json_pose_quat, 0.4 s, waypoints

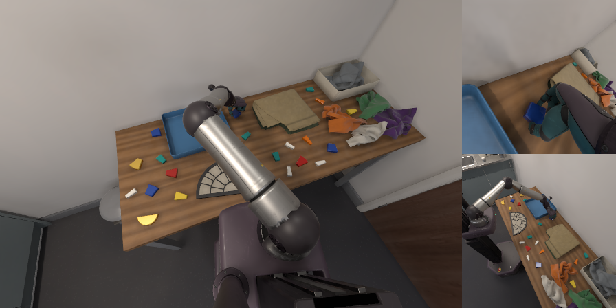R 715 71 30, 0 0 -100, 64 -77 0, 24, tips 15 19 124, 15 72 125, 6 43 67, -10 40 59, -21 40 54. Base. Camera 10 151 803, 49 -4 -87, -7 -100 0
{"arm": {"position": [0.715, 0.071, 0.030], "rotation": [0.001, -0.940, -0.342, 0.001], "gripper": 0.024, "thumb": [0.015, 0.019, 0.124], "index": [0.015, 0.072, 0.125], "middle": [0.006, 0.043, 0.067], "ring": [-0.010, 0.040, 0.059], "little": [-0.021, 0.040, 0.054]}, "base": [0.000, 0.000, 0.000]}

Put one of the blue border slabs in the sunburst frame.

{"arm": {"position": [0.636, 0.065, 0.075], "rotation": [-0.003, -0.841, -0.542, -0.006], "gripper": 0.009, "thumb": [0.016, 0.033, 0.122], "index": [0.016, 0.059, 0.122], "middle": [0.006, 0.043, 0.063], "ring": [-0.010, 0.042, 0.057], "little": [-0.022, 0.041, 0.051]}}
